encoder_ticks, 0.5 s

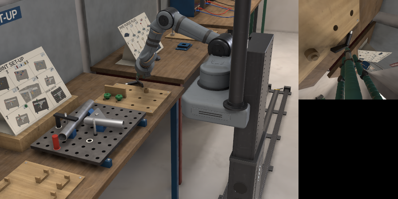R joints 84 -76 63 95 -126 41 -13, 600 -383 69, 46 -59 -66, 89 33 32, 30. Torso joints 861. Base. Camera -300 1414 917, 38 -81 -45, -91 -41 -4
3002,1179,2764,3130,619,2516,1905,30,861,0,0,2048

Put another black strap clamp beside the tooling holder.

3005,1198,2793,3093,598,2497,1916,30,861,0,0,2048
